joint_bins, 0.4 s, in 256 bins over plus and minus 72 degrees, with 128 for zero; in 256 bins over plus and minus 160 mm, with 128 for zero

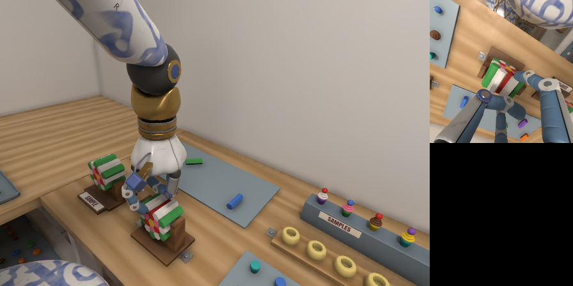R joints 5 1 5 134 -1 45 -79, 359 -2 921, 0 -1 -100, 19 98 -1, 50, tips 0 29 103, 30 17 147, -32 17 147. Torso joints 481. Base. Camera 81 -240 1252, 79 39 -48, 47 -88 7

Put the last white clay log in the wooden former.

128 128 128 128 128 128 128 104 128 128 127 134 131 129 123 130 129 128 128 128 128
